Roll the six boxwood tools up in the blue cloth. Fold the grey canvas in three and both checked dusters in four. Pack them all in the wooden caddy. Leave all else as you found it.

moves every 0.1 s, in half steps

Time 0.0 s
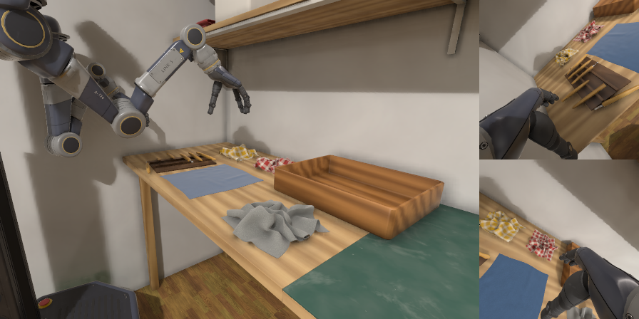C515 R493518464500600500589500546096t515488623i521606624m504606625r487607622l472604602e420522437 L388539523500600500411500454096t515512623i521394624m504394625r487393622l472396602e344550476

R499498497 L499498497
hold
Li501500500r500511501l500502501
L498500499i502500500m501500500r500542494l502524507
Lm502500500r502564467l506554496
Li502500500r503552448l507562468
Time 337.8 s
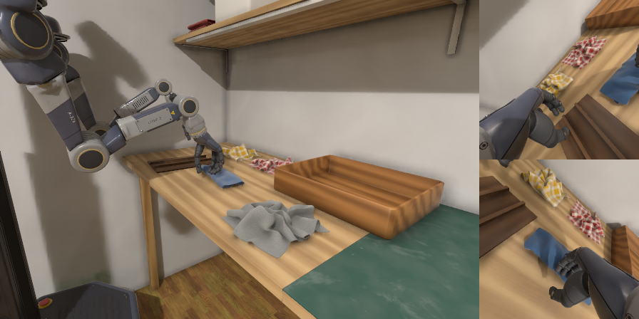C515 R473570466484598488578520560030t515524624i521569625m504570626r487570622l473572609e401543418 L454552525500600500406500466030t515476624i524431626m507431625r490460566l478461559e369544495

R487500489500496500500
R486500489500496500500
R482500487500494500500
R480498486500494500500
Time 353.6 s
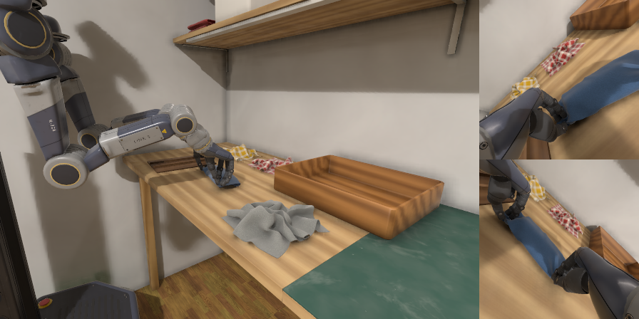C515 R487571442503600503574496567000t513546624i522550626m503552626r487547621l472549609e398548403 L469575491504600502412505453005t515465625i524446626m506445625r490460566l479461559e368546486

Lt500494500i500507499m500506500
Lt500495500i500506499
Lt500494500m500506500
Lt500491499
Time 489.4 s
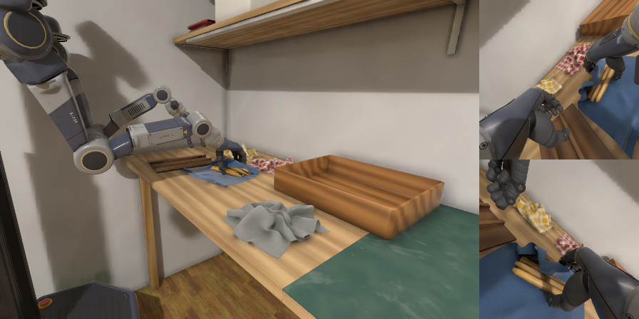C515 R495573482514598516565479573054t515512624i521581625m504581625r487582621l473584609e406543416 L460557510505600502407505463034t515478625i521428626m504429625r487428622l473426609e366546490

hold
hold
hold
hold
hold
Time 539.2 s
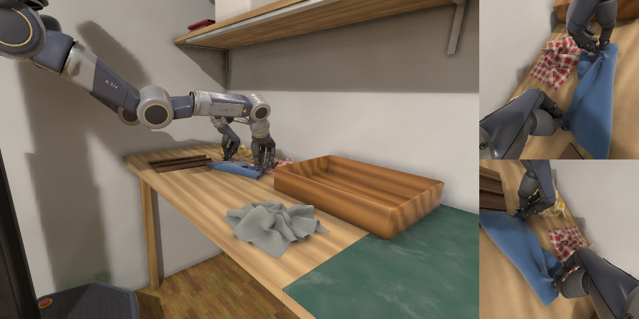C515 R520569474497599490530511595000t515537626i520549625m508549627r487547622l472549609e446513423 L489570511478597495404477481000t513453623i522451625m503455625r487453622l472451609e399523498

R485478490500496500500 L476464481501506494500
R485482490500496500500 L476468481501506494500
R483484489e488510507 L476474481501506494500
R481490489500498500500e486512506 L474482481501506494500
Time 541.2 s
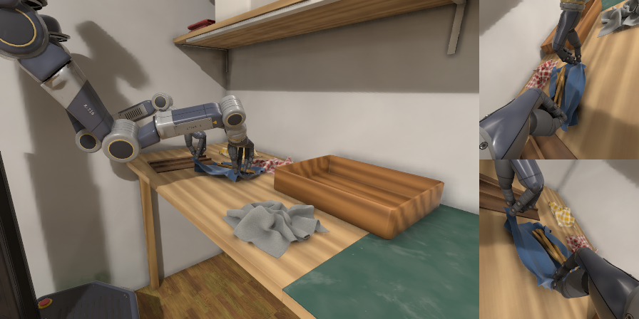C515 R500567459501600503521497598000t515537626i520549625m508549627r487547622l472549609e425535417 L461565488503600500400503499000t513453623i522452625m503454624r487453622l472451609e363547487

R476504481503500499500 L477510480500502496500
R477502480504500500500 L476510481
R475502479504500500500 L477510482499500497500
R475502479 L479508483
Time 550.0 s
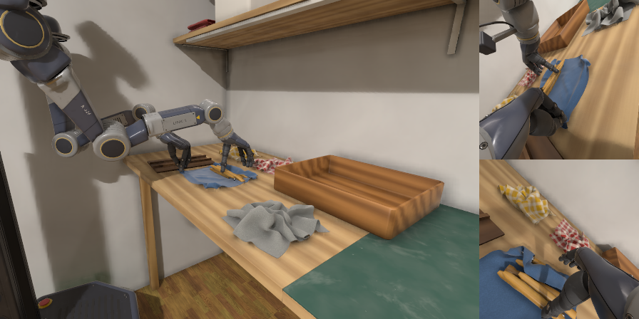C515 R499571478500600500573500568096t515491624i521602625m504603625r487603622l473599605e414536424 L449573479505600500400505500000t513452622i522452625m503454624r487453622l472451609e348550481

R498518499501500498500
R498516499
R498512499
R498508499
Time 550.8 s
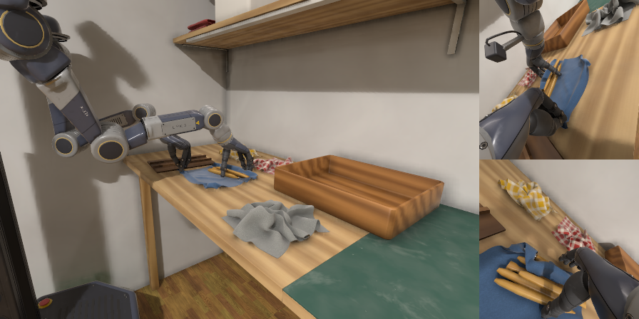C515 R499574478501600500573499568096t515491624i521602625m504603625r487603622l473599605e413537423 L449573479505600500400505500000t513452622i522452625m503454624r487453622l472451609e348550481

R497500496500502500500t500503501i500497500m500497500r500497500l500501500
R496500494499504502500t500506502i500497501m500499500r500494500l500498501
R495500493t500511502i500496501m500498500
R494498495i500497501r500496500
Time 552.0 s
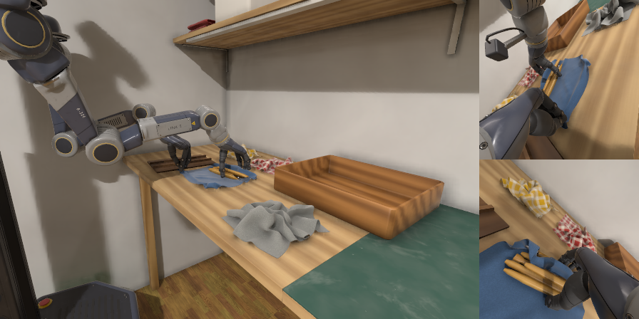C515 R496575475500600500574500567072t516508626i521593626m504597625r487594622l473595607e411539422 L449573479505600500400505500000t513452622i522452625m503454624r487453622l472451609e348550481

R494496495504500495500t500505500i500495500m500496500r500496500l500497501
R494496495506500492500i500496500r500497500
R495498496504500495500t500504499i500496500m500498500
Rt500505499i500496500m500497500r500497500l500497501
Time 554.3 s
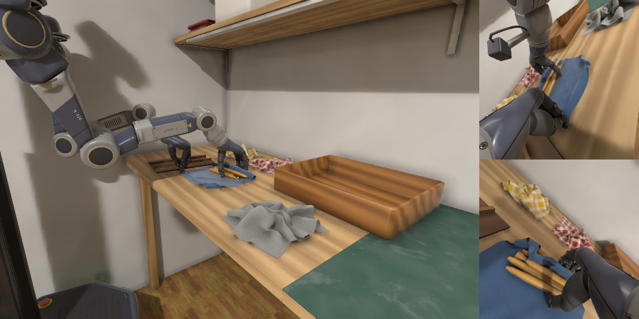C515 R495574474503600503574495567058t515510624i521583625m504583625r487584622l473586609e408540419 L449573479505600500400505500000t513452622i522452625m503454624r487453622l472451609e348550481

hold
hold
hold
Rm500500501
hold
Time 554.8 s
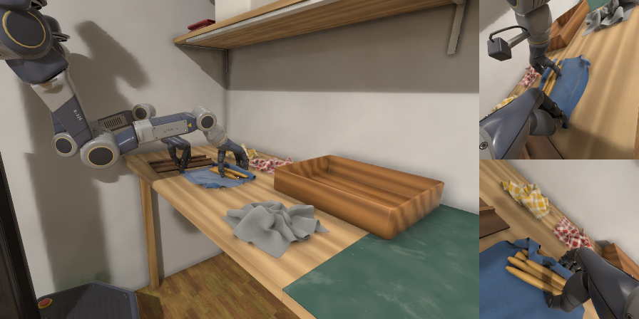C515 R495574474503600503574495567058t515510624i521583625m504583625r487584622l473586609e408540419 L449573479505600500400505500000t513452622i522452625m503454624r487453622l472451609e348550481

hold
hold
hold
hold
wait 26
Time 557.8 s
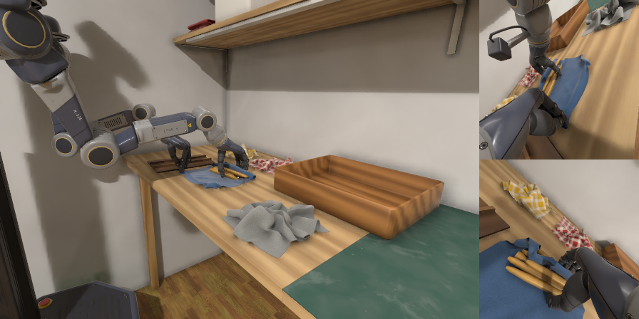C515 R495574474503600503574495567058t515510624i521583625m504583626r487584622l473586609e408540419 L449573479505600500400505500000t513452622i522452625m503454624r487453622l472451609e348550481

hold
R500496500501500498500t500498500i500503501m500502500r500502500l500502500
R501494503502500496500t500493500i500507501m500507500r500507500l500504500
R501492503
R501490503503500499500t500497500i500502500m500503500r500503500l501500500
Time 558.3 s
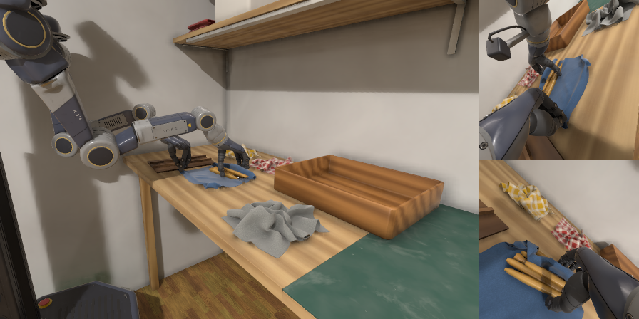C515 R496573475505600504574494567069t515505624i521589626m504589626r487589622l473590609e408540419 L449573479505600500400505500000t513452622i522452625m503454624r487453622l472451609e348550481

R502486501l500501500
R500484500
R498480499500498500500
R498480499
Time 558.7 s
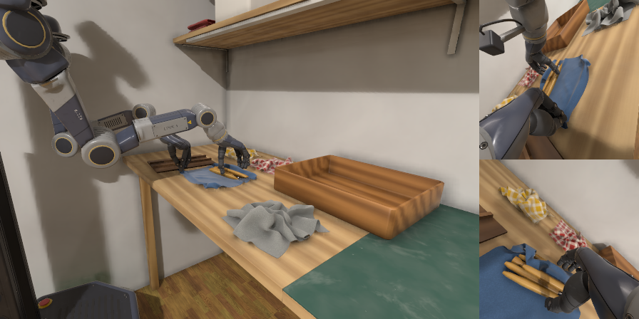C515 R496570475505600505574493567069t515505624i521588626m504589626r487589622l473591609e409540420 L449573479505600500400505500000t513452622i522452625m503454624r487453622l472451609e348550481

R498484499500498500500
R498488499t500504500i500498500m500496500r500496500l500495501
R498492499500498500500t500512500i500490500m500488500r500488500l500487501
Rt500512500m500488500r500488500l500488500
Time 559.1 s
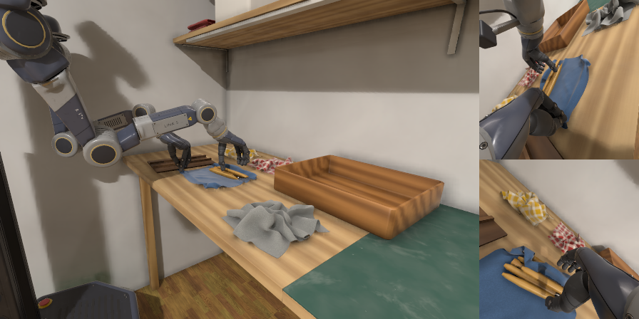C515 R496568475505600505573493568061t515509624i521585626m504584626r487585622l473585610e410539421 L449573479505600500400505500000t513452622i522452625m503454624r487453622l472451609e348550481

Rt500511500i500490500m500488500r500488500l500490499
R497500496500498500500t500510500i500488500m500487500r500488500l500490500
Rt500509500i500488500m500494500r500495500l500495500
Rt500508500i500493500m500494500r500495500l500495500
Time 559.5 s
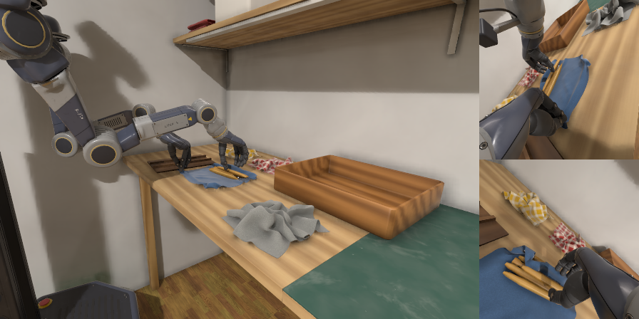C515 R496568475505600505572493569032t515522625i521570626m504569626r487570622l473572609e410540421 L449573479505600500400505500000t513452622i522452625m503454624r487453622l472451609e348550481

R496498498500498500500t500503500i500496500r500497500l500497500
Ri500497499m500498499r500493500l500494500
R497498496t500505499i500493499m500497499r500491500l500492500
R497498496497498501500t500501500i500500499m500499500r501500500l500501500
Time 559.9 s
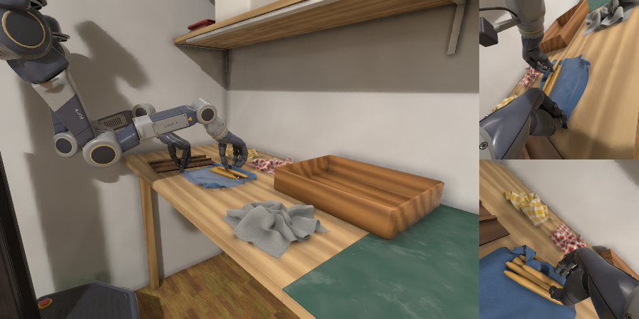C515 R496568475505600505571493570026t515526625i521566625m504567625r487566622l473567609e410540420 L449573479505600500400505500000t513452622i522452625m503454624r487453622l472451609e348550481

R497500496t500501500i500502500r500503500l500503500
R496498498m500501500
hold
R496498498
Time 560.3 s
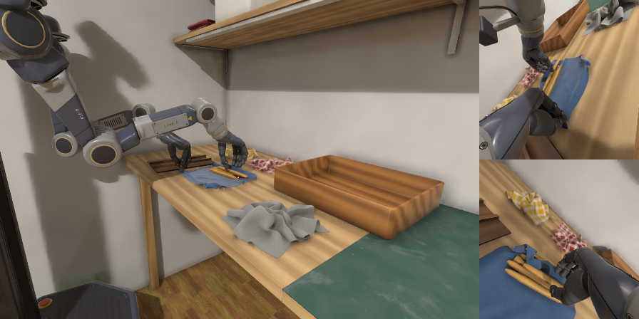C515 R495567474504600504571495570024t515528624i521566625m504566625r487567622l473569609e410540420 L449573479505600500400505500000t513452622i522452625m503454624r487453622l472451609e348550481

R497500496
Rt500501500r500499500l500499500
R498502499i500499500m500499500
R498506499
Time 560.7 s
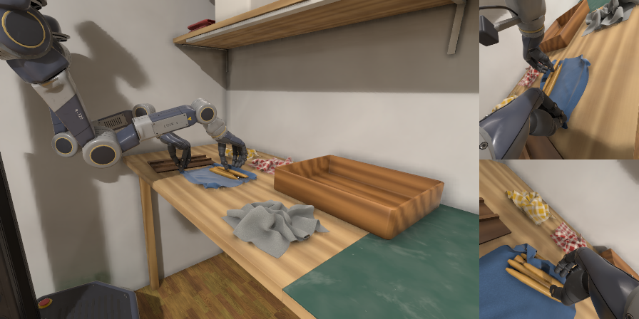C515 R495568474504600504571495570024t515528624i521566625m504566625r487566622l473568609e409540420 L449573479505600500400505500000t513452622i522452625m503454624r487453622l472451609e348550481

R498512499
R500514500
R500514500
R498510499
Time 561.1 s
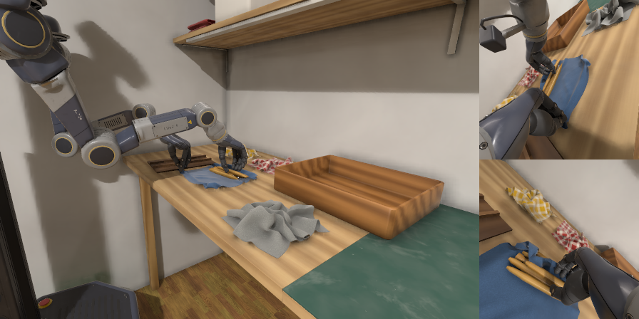C515 R495571474504600503571495570022t515528624i521566625m504565625r487566622l473568609e409540419 L449573479505600500400505500000t513452622i522452625m503454624r487453622l472451609e348550481

R498504499
hold
hold
hold
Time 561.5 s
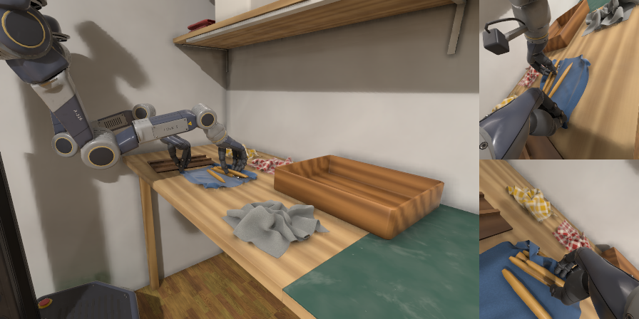C515 R495572474504600504571495570022t515529624i521566625m504565625r487566622l473568609e409540419 L449573479505600500400505500000t513452622i522452625m503454624r487453622l472451609e348550481

R499500497503500499500
hold
R499500497501500498500
R498500499
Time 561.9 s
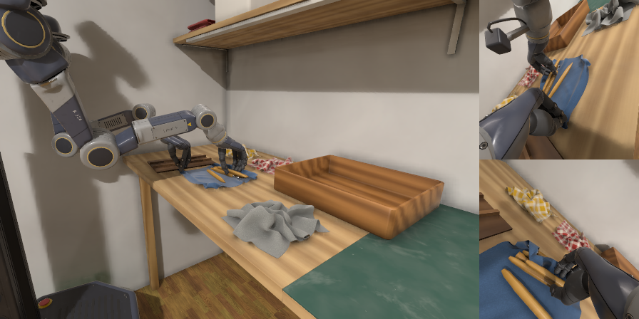C515 R495572474505600505571493570022t515529624i521565625m504565625r487566622l473568609e409541419 L449573479505600500400505500000t513452622i522452625m503454624r487453622l472451609e348550481

hold
hold
Rt500504500i500497500m500496500r500495500l500496500
Ri500496500r500494500l500495500
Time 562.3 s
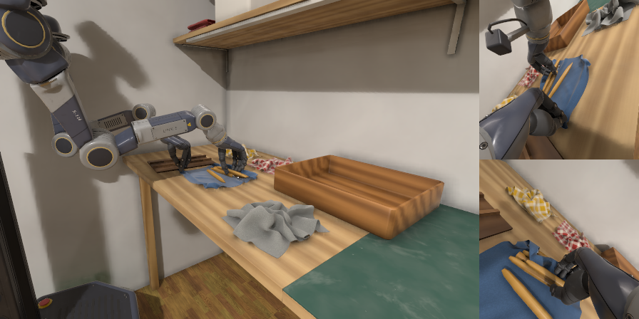C515 R495572474505600505571493570019t515530624i521564625m504564625r487564622l473566609e409541418 L449573479505600500400505500000t513452622i522452625m503454624r487453622l472451609e348550481

Rt500504500i500496500m500495500r500494500l500495500
Rt500504500i500496500m500495500r500494500l500495500
Rt500504500i500496500m500495500r500494500l500495500
Rt500499500i500495500m500501500r500494500l500495500
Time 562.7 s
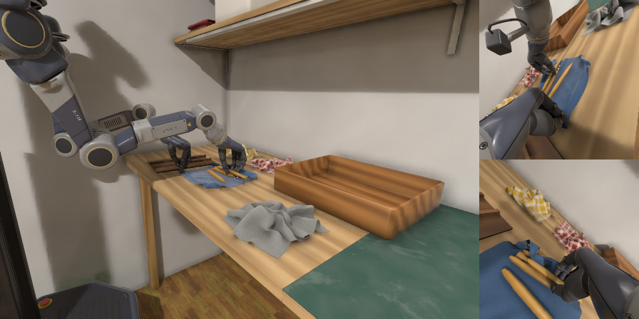C515 R495572474505600505571493570012t515533625i521560626m504559626r487556622l473559609e409541418 L449573479505600500400505500000t513452622i522452625m503454624r487453622l472451609e348550481

Rt500504499i500498500m500499500r500497500l500496500
Rt500510497i500496498m500497499l500497500
hold
Ri500497499
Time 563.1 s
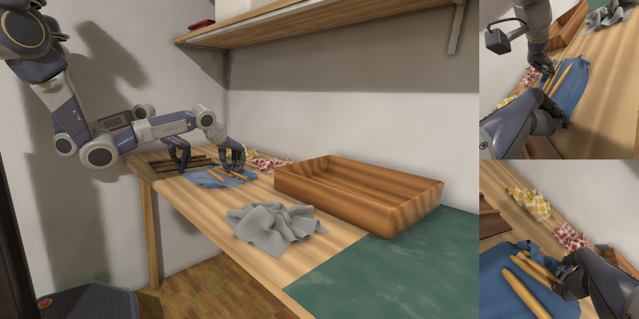C515 R495572474505600505571493570006t515537624i521558624m504558625r487554622l473556609e409541418 L449573479505600500400505500000t513452622i522452625m503454624r487453622l472451609e348550481

hold
R498502499
Rr500499499
Rt500502500i500499500m500499500l500499500
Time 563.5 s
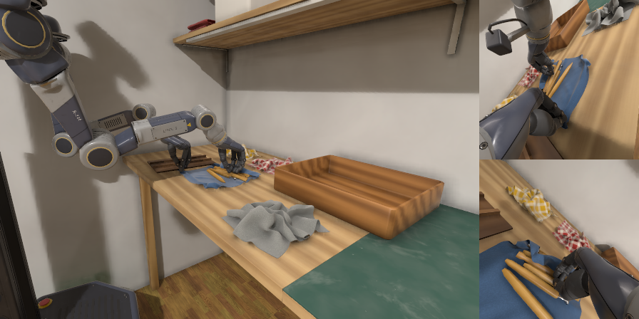C515 R495572474505600505571493570000t515542622i521555624m504556625r487553622l473556609e408541418 L449573479505600500400505500000t513452622i522452625m503454624r487453622l472451609e348550481

Rt501503500
Rt500498502i500498501m500496501r500498500l500497500
R498496499t500499502l500498500
R496494498i500496500m500496500
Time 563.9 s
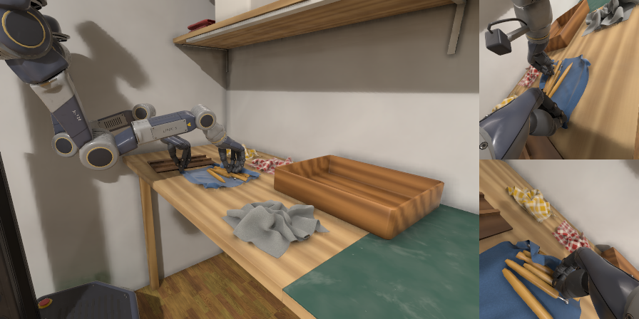C515 R495572474505600505571493570000t515541624i521554626m504553626r487552621l473553609e408541418 L449573479505600500400505500000t513452622i522452625m503454624r487453622l472451609e348550481

R496490498i500499499m500499499
R496490498t501507498i500495499m500497499
Rt501512496i499493498m500496499
Rt501514495i499492498m500496499
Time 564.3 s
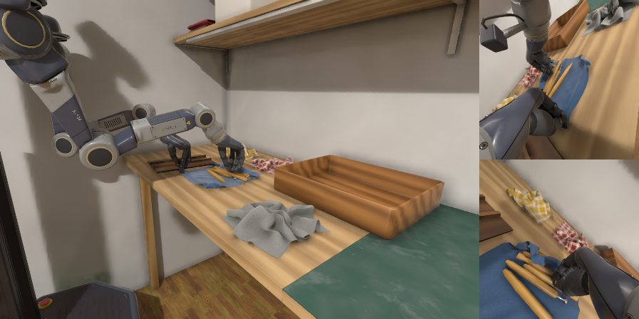C515 R495571474505600505571493570000t515543624i521553626m504551625r487551621l473553609e408541418 L449573479505600500400505500000t513452622i522452625m503454624r487453622l472451609e348550481

Rt501509497i499494498m500498499
R502492496t501505498i500496498m500500499r500501500l500501500
R503484495499500502500t501497499i500502499m500505500r500505500l500506500
R504478491t500491501i500509501m500508501r500509500l500507500
R508478488t500495501i500502500m500504501r500503500l500503500
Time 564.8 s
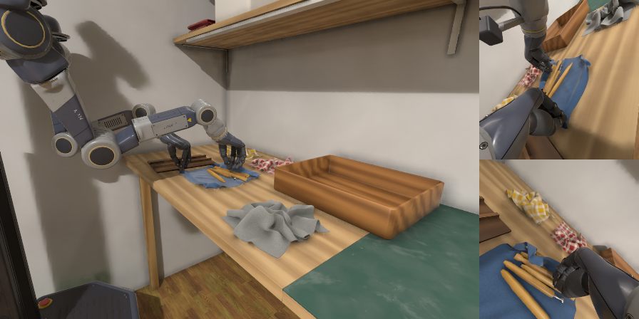C515 R495568473504600504571494570000t515541623i521556625m504554625r487556621l473558609e410540419 L449573479505600500400505500000t513452622i522452625m503454624r487453622l472451609e348550481

R512482484499500502500t500489501i500508500m500509500r500508500l500508500
R518486477t500485500i500512499m500512499r501509500l500510500
R525490468497500501500m500513500
R531490459496498503500i500508500r500509500l500509500
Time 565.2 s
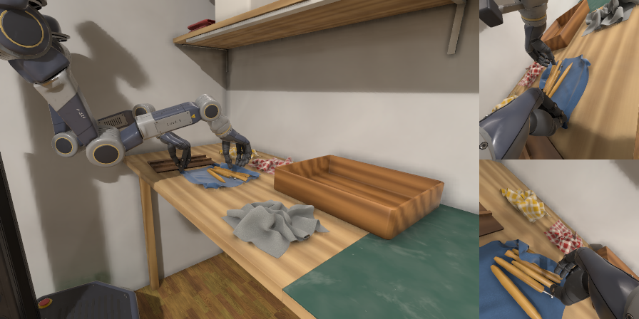C515 R500565468503600503571496570026t515526624i521568625m504567625r488566621l473568609e413539420 L449573479505600500400505500000t513452622i522452625m503454624r487453622l472451609e348550481

R534490457
R534492458499500502500
R526494464
R521496470
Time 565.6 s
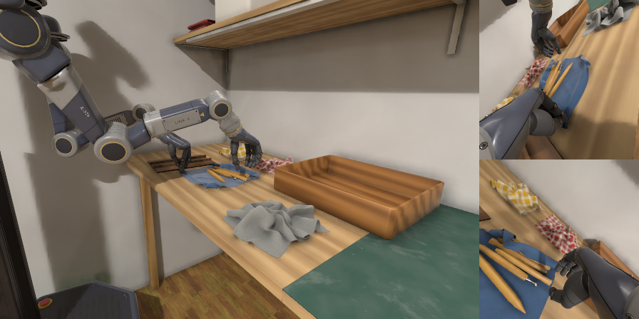C515 R506563460501600502571498571032t515523624i521570625m504570625r487571621l473573609e419537420 L449573479505600500400505500000t513452622i522452625m503454624r487453622l472451609e348550481

R511496481498500499500
hold
hold
hold
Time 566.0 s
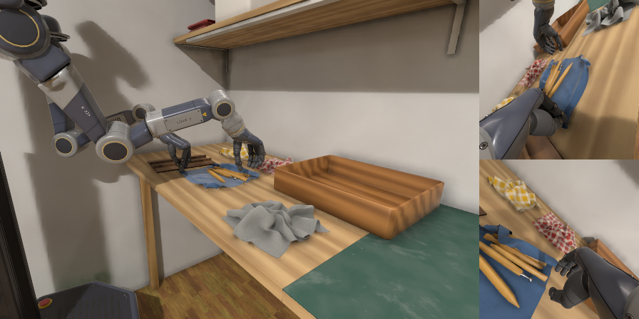C515 R509563457502600501570498571032t515523624i521570625m504570625r487571621l473573609e420536420 L449573479505600500400505500000t513452622i522452625m503454624r487453622l472451609e348550481

R502504496499500502500t500505500i500495500m500495500r500496500l500496500
R503508493
R504510491498500504500i500495500m500495500r500496500l500495500
R504514491496500503500t500504500i500495500m500495500r500496500l500495500
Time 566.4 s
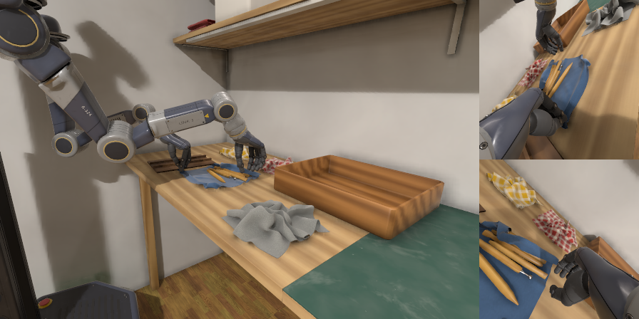C515 R509565456500600500570500571023t515527624i521566625m504565625r487567621l473569609e421536419 L449573479505600500400505500000t513452622i522452625m503454624r487453622l472451609e348550481

R505514489496500503500t500503500i500496500r500496500l500495500
R503516488496500503500t500503500r500496500
R503514490t500501500
R501514494t500506498i500496499m500498499
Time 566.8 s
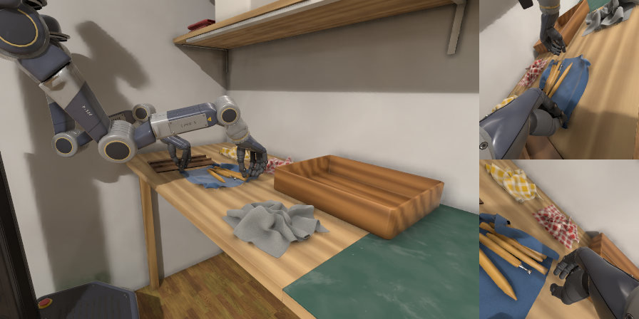C515 R511569453498600498570503571016t515531624i521562625m504562625r487563621l473564609e423536419 L449573479505600500400505500000t513452622i522452625m503454624r487453622l472451609e348550481

R499516497t500501500i500499500m500499500
R498516499t500505499i500497499m500498499
R498516499t501508498i500496499m500498499
R500516500t500499500i500501500m500501500
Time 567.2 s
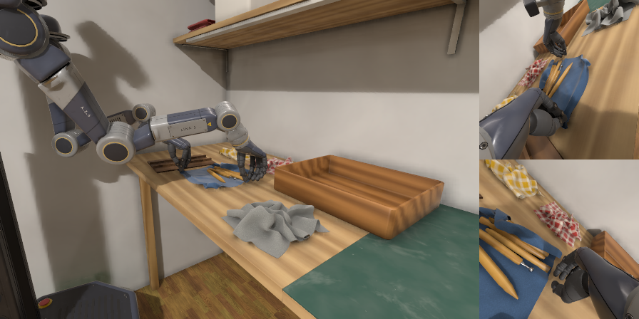C515 R511572453498600498570503571008t515536623i521558624m504560624r487562621l473564609e422537418 L449573479505600500400505500000t513452622i522452625m503454624r487453622l472451609e348550481

R500514500t500496501i500503501
R498508499
R496504500
R494500504
